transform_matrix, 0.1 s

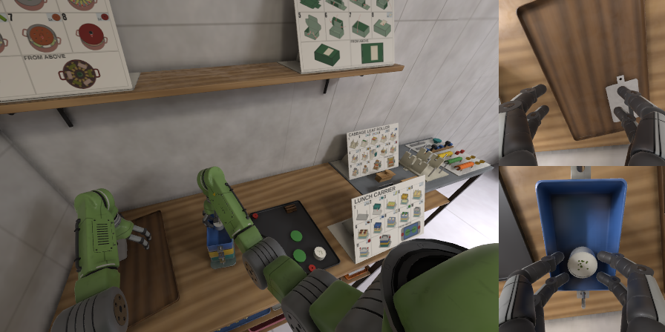R 590 -52 993, 0 0 -100, 16 99 0, 49, tips 19 -34 146, 18 31 146, -18 31 146, -18 -29 145. L 588 289 1000, 0 0 -100, 15 99 0, 106, tips 18 61 146, 18 -61 146, -18 -61 147, -18 61 147. Base. Camera 114 -27 1689, 72 -25 -64, -32 -95 0
right matrix: -0.988 0.155 0.005 0.590 0.155 0.988 0.001 -0.052 -0.005 0.001 -1.000 0.993; gripper: 0.049; thumb: 0.019 -0.034 0.146; index: 0.018 0.031 0.146; middle: -0.018 0.031 0.146; ring: -0.018 -0.029 0.145
left matrix: -0.988 0.155 0.000 0.588 0.155 0.988 -0.003 0.289 -0.001 -0.003 -1.000 1.000; gripper: 0.106; thumb: 0.018 0.061 0.146; index: 0.018 -0.061 0.146; middle: -0.018 -0.061 0.147; ring: -0.018 0.061 0.147
base: 0.000 0.000 0.000

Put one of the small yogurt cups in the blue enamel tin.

right matrix: -0.988 0.157 -0.002 0.589 0.157 0.988 -0.001 -0.052 0.001 -0.001 -1.000 0.989; gripper: 0.060; index: 0.018 0.042 0.145; middle: -0.018 0.044 0.146; ring: -0.018 -0.046 0.146
left matrix: -0.988 0.154 -0.001 0.589 0.154 0.988 -0.003 0.289 0.000 -0.003 -1.000 1.000; thumb: 0.018 0.061 0.147; middle: -0.018 -0.060 0.147
